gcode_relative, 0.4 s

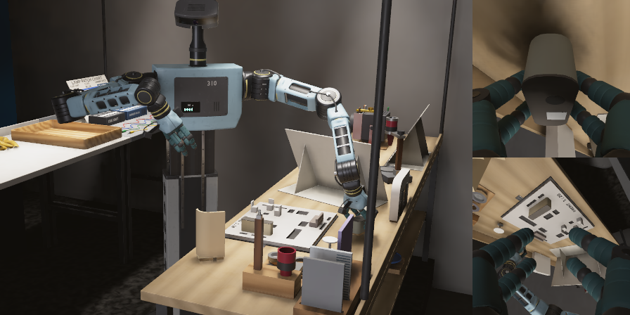R 382 -104 295, -12 54 -83, -98 -22 0, 34, tips 18 -25 131, 19 25 131, -19 25 131, -19 -25 131. L 458 494 24, -22 40 -89, -88 -48 0, 34, tips 18 24 130, 19 -25 130, -19 -25 131, -19 25 130. Base. Camera 2219 -425 743, -94 25 -25, 25 97 2

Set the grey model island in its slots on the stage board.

T2 G91 G1 X-26.9 Y-57.9 Z37.3 A1.0 B-0.5 C23.4 S18.6
